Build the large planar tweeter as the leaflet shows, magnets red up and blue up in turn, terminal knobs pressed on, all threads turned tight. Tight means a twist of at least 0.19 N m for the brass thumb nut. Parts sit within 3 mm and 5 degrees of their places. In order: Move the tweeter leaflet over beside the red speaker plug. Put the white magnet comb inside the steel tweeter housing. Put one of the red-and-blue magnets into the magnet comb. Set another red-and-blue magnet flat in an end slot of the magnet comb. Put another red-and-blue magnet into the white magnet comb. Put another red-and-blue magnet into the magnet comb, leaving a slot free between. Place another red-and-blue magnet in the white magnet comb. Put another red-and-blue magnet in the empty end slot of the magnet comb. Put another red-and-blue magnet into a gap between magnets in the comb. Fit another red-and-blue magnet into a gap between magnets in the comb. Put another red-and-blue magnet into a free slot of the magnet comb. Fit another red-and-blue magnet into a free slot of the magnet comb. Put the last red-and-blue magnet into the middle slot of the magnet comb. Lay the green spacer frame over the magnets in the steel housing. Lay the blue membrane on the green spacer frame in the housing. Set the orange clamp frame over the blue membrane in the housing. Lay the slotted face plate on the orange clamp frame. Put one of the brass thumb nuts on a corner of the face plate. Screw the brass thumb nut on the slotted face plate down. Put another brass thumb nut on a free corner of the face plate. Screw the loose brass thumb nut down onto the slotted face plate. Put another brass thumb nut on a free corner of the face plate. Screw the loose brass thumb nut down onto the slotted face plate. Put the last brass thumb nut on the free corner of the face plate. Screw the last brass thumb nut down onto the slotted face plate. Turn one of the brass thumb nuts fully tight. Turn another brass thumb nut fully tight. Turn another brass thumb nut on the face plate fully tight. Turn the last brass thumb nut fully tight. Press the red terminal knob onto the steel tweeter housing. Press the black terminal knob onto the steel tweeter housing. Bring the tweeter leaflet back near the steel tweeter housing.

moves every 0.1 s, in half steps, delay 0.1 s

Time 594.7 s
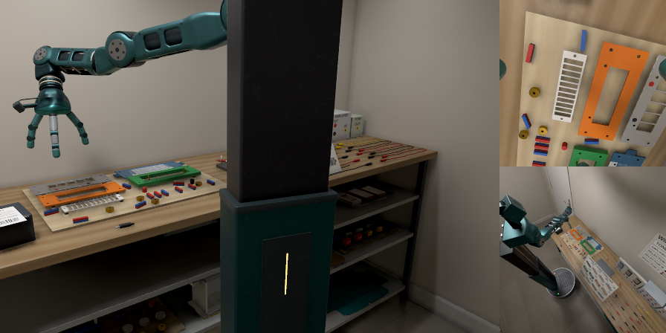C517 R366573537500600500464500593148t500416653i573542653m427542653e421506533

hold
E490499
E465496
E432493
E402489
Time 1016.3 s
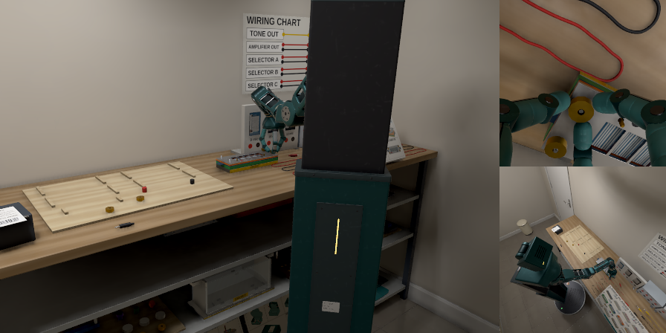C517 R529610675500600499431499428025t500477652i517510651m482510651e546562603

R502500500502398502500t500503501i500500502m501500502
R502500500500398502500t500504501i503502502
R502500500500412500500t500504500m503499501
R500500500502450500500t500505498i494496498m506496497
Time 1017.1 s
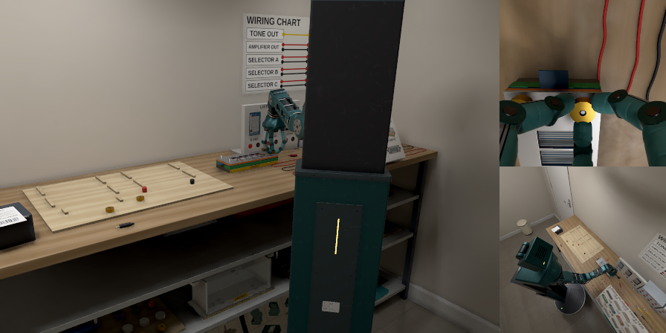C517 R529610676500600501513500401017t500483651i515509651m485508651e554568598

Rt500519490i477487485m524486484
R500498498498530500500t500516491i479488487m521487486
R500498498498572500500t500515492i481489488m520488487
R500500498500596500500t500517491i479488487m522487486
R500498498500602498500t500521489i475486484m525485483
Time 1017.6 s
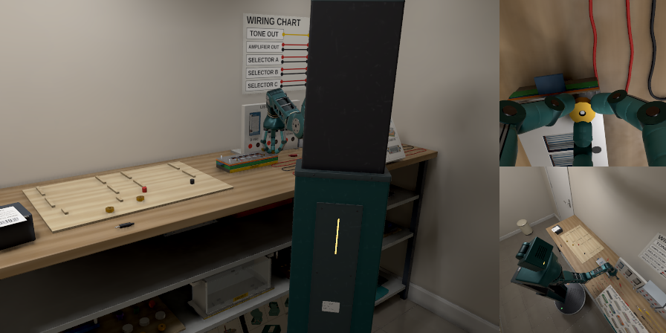C517 R529610676500600499479499402018t500483651i515509651m485508651e550566600

R500498498500604498500t500523487i472484480m528483479
R500498500500604498500t500523486m528483479
R500498500500602498500m528483479
R498498500500602498500t500520489i475486483m525484482
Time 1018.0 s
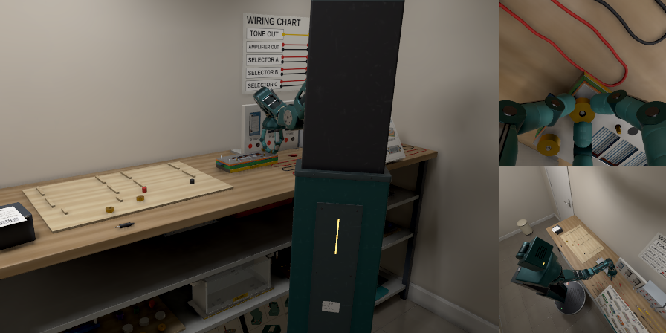C517 R529610676500600500417499444017t500483651i515509651m485509651e543557608

R498498500500602498500t500509496i488493494m512492493
R498498500500600500500t500499500i500500501m500500501
R500498500500542500500t500499500i501500500m499500500
R500500500498460498500t500499500i501501500m499501500
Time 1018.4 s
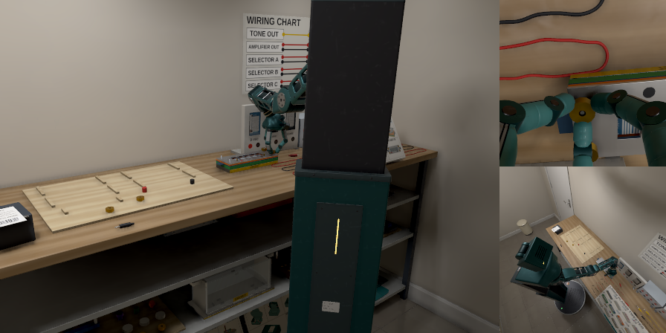C517 R529610676500600500401500511021t500481652i516509652m484509652e540546618

R500500498498412500500t500499499i501501499m498501499
R500498498500400500500t500498499i502501499m498501499
R502500498500398500500
R502502500500398500500m499501500
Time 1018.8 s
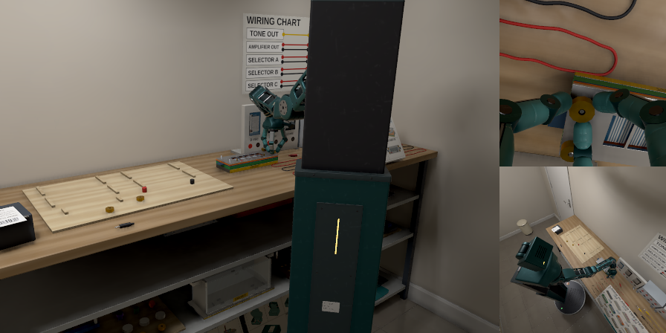C517 R529610675500600499413500450025t500479651i518510651m482510651e544559607

R502502500500398500500t500499501i501501501m498501501
R502500500500398500500t500498502i502501502
R502500498500398502500t500502501i498499501m502499501
R502500498502402502500t500504501
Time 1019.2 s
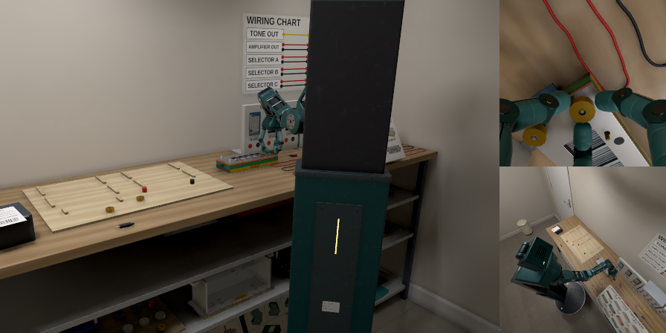C517 R529610675500600499473499404029t500477652i520512652m481511652e551567599

R502500500502460500500t500505500i496497500m503498501
R502500502500542500500t500504498i495497498m505497498
R498502500498590500500t500513493i483490490m516491490
R498500500500602500500t500518490i478487485m523487485
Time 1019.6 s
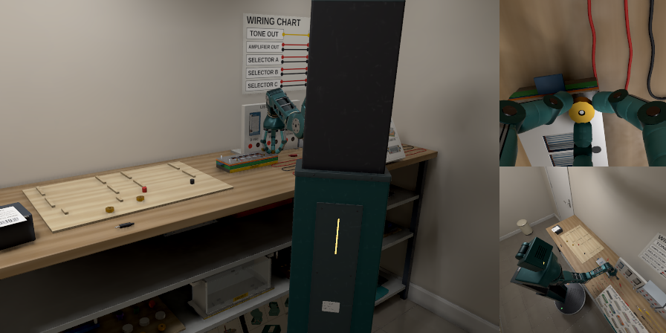C517 R529610675500600499479499402020t500481652i516509652m484509652e550566600

R498498500502602500500t500520489i476486483m524486483
R500498500502602498500t500525485i470483477m530483477
R500498502500602498500t500527483i469482475m532482475
R500496502498602498500t500525485i472483478m529483478
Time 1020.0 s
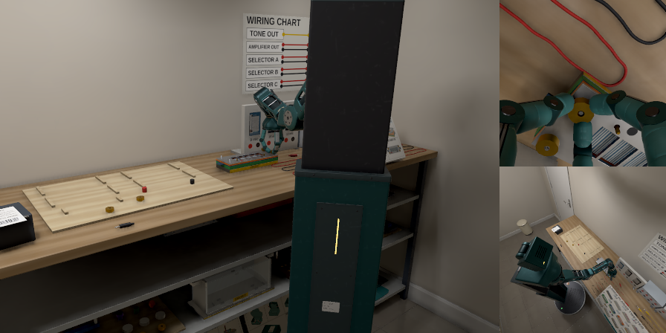C517 R529611675500600500417500444017t500482651i514508650m486508651e543558608

R500496502500602500500t500512494i486492492m514492492
R502496502500600500500t500499500i500500501m499500500
R502496500500542500500t500499500i501501500
R502498500498460500500t500499500i501501500m499501500
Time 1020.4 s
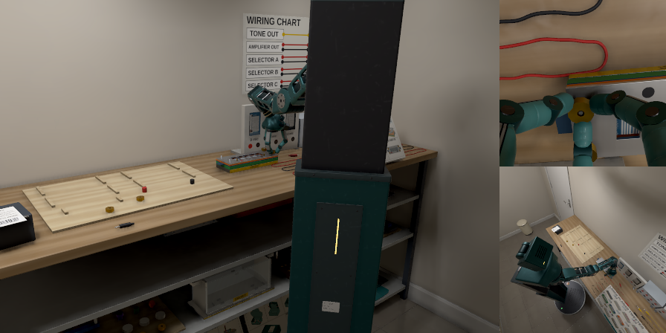C517 R529610676500600501401500511020t500480652i515509652m484509651e540546617

R502500500498410500500t500498500i501500499m499501500
R502500500500398500500m498501500
R500500498500398500500i500500499
R500500498500400500500
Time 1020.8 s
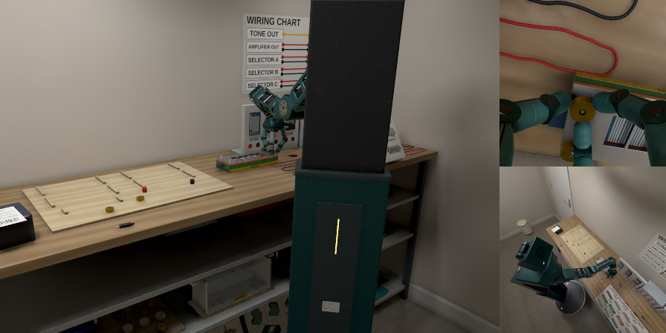C517 R529610676500600500409499459024t500479652i517510651m483510651e542556609

R502502500500398500500
R502502500500398500500t500499501i503502502m498501501
R502500500500398500500t500503501m502499501
R502500500502402502500
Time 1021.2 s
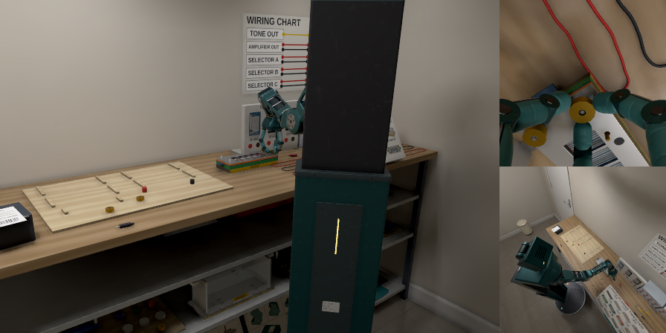C517 R529610675500600499473499404026t500478652i518511652m481511652e551566599

R502500500502460502500t500504500m503498500
R502500500500542500500t500509496i488493495m510494495
R500502498498590500500t500519490i475485485m523487485
R500500500500602500500t500524486i471483480m528484480
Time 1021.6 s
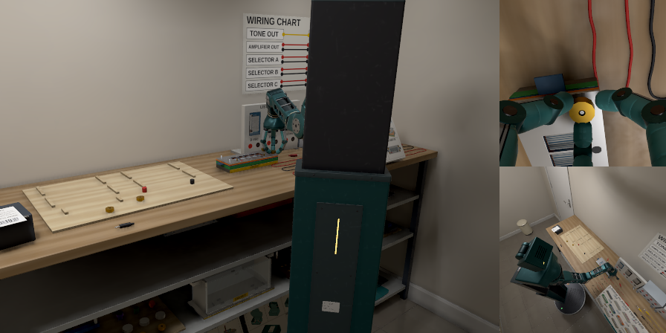C517 R529610675500600499479499402019t500482652i516509651m485509652e550566600

R500498500500602498500t500524486m528484480
R500498500500602498500t500526484i472484480m529483478
R500498500500602498500t500525485i474485481m528483479
R500498502500602500500t500522487i476486483m525485482
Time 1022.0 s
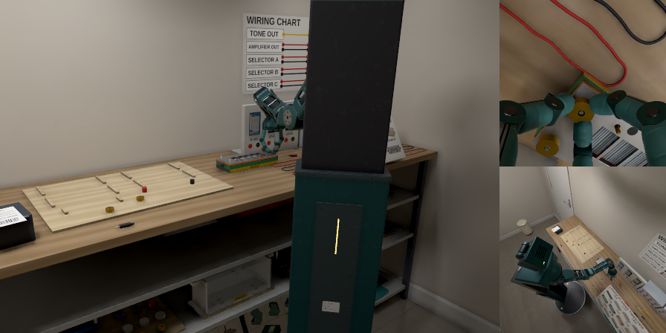C517 R529610675500600500423500437017t500482652i514508650m486508651e545560606

R500498502500602500500t500510495i489493494m512493493
R502498500500598500500t500499500i500500501m500500501
R502498500500540500500t500499500i501500500m499500500
R502498500500460500500t500499500i501501500m499501500
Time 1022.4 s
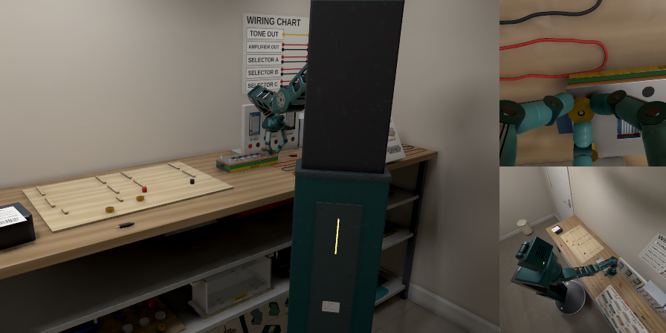C517 R529610676500600500401500511020t500481652i516509652m484509652e540546618

R500500500500412500500t500498500i501501499m499501499
R502500498500398500500t500498499i501501499m498501499
R500500498500396500500
R500502500500398500500t500499500
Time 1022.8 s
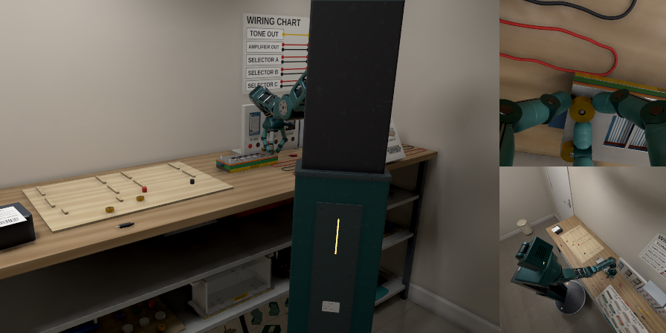C517 R529610675500600500413500451025t500478652i517510651m482510651e544559607

R500502500500398500500m499500500
R502500500500398500500t500499501i503502502m497501502
R502500500500398502500t500503501i499500502m501499502
R502500500502400502500
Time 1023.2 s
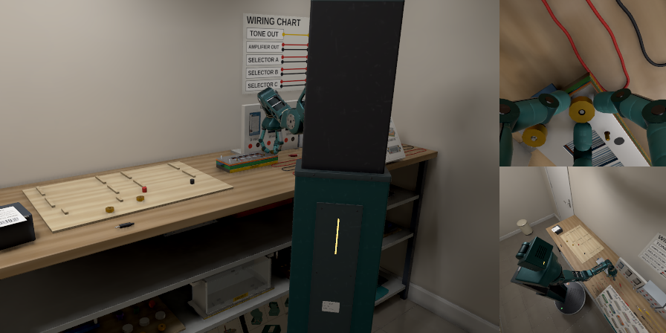C517 R529610675500600499472499404028t500477652i519511652m481511652e551567599

R502500500502460500500t500505500i496498500m504498500
R502500500500542500500t500505498i494497497m506497497
R498500498500588500500t500514493i483490490m518490490
R498500500500602500500t500521489i476486485m525486484
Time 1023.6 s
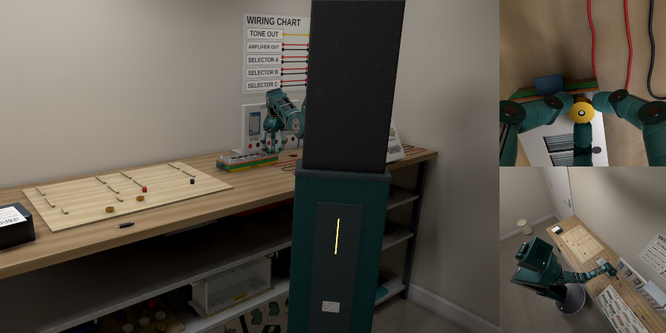C517 R529610675500600499479499402020t500481652i515509651m484509652e550566600

R500500500500604500500t500522488i475486484m526485483
R500498500500602498500t500523487i475485483m526485482
R500498502500602498500i476486483
R500498502500602500500t500520489i479487486m523487485
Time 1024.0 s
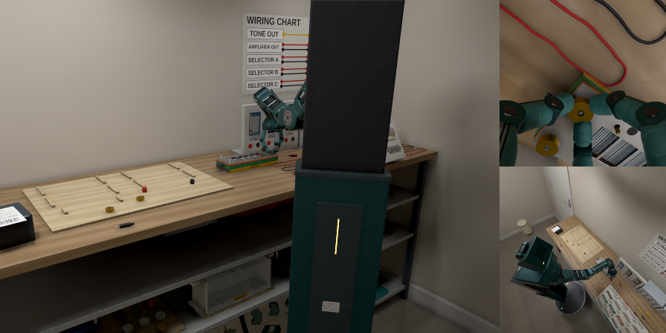C517 R529610675500600500423500437017t500482652i514508651m486508651e545560605

R500498502500602500500t500509496i490494495m511494495
R502498502500600500500t500499500i499500500m500500501
R502498500498540498500t500499500i501500500m499500500
R502498500498458500500t500499500i501501500m499501500
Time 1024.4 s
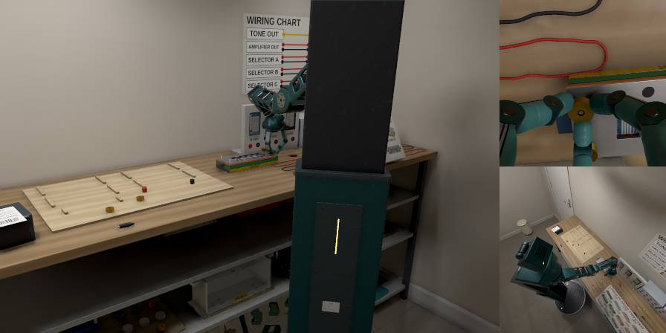C517 R529610676500600501401500512020t500480652i515509652m484509652e539545618

R502500500500412502500t500498500i501500499m499501499
R502500498500400500500t500497499i501501499m497502499
R500500498500396500500i501501499
R500500500500398500500t500499500
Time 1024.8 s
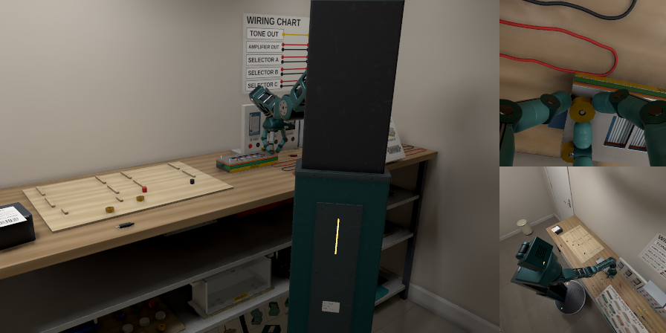C517 R529610675500600499413500451025t500478652i517510651m482510651e544559607

R502502500502398500500t500499501i502501501m499501501
R502502500502398500500i502501502m498501502
R502500500500398500500t500504500i499499501m502499501
R500498500500400502500t500505500i497498501m504498500
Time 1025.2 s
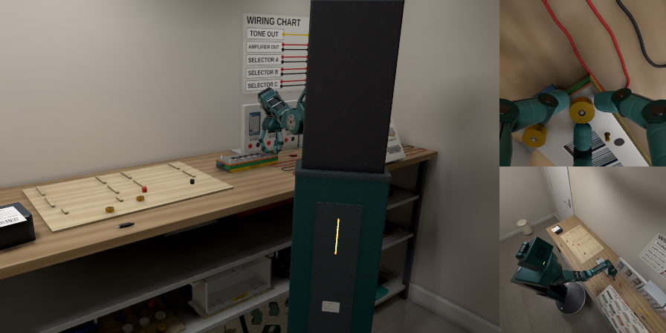C517 R529610675501600500472500404029t500476652i519511652m480512652e551567599

R502500500500430502500t500505500i496498500m505497500
R502500502502470500500t500504498i494496497m507496497
R500502500500494500500t500516492i479488487m520488488
Rt500518490i477487484m523487484
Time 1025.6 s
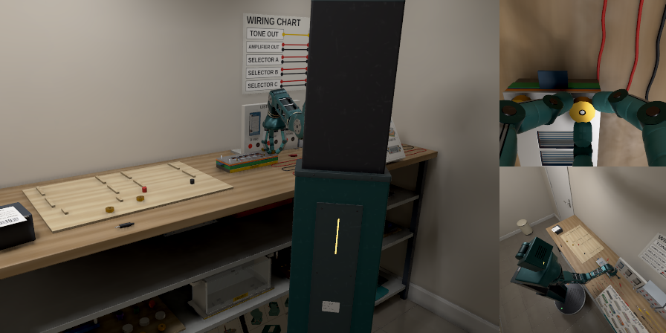C517 R529610676501600500514500401020t500481652i516509652m484509652e554568598

Rt500516491i479488486m521488486
R500498498500530500500t500517490i478487485m523486484
R500498498500572500500t500520489i475486483m526485482
R500498498500596500500t500523487i472484479m530483478
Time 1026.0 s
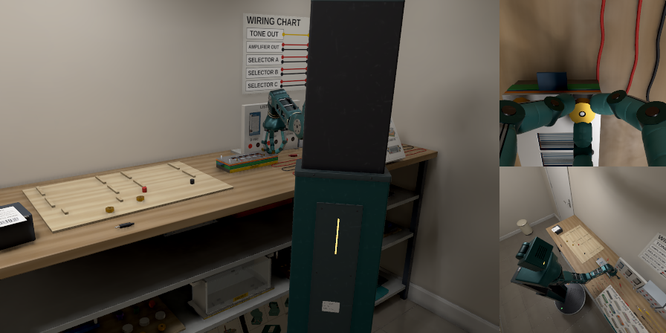C517 R529610676500600500497500400017t500483651i514508651m485509651e552567598

R500498498500602500500t500526484i468481474m534480472
R498498500500604498500
R498498500500604498500
R498498500500602498500i469482475m533480472
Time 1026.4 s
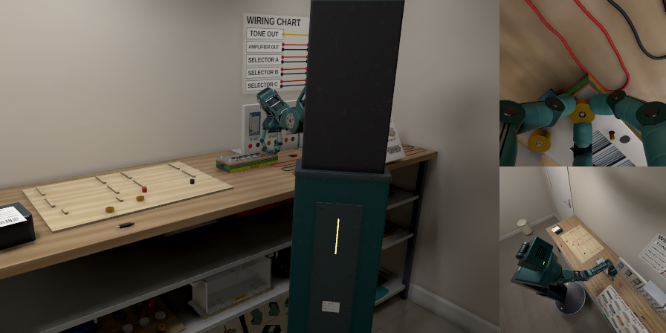C517 R529611675500600500429499430017t500484651i514508651m485509651e545560605

R498498500500602498500t500523486i471484478m531482476
R498498502500604498500t500511495i486492492m515491491
R500498502500600500500t500499500i499500500m500500501
R500498502500542500500i501500500m499500500
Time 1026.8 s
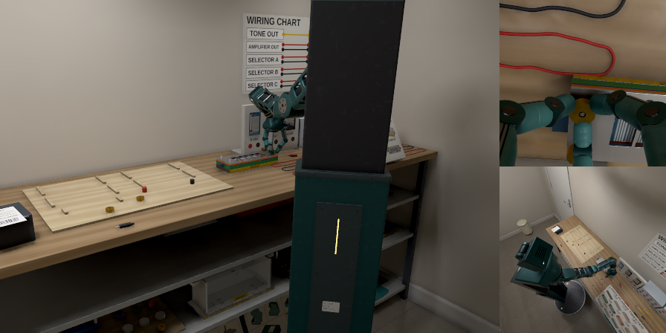C517 R529611675500600500400500498018t500483651i515508651m485509651e540547617

R500498502498460498500t500499500i501500500m499501500
R500500500498412500500t500499499i501500499m498501499
R500500498500400500500t500499499
R502500498500398500500
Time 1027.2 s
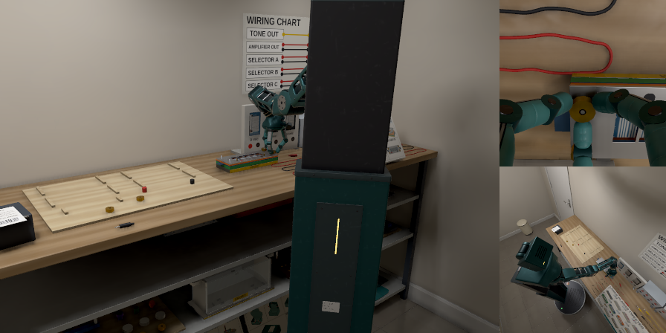C517 R529610676499600499405499468023t500480651i517510651m483510651e542556610

R502500498500398500500
R502500500500398500500
R502500500502398500500t500496502i502501502m498501502
R502502500502398500500i499499502m502499502
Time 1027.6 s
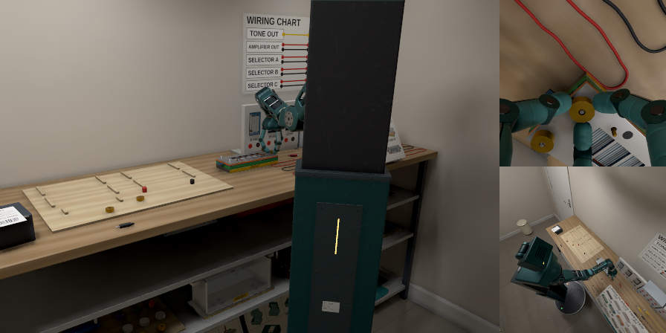C517 R529610676500600499455499411025t500479651i517510651m482511651e549565600

R502502498500402500500m502499501
R502500500500460500500t500501500i499499499m502499499
R502500502500542502500t500512496i488493493m513493493
R500500500500590500500t500523489i475485483m526485483
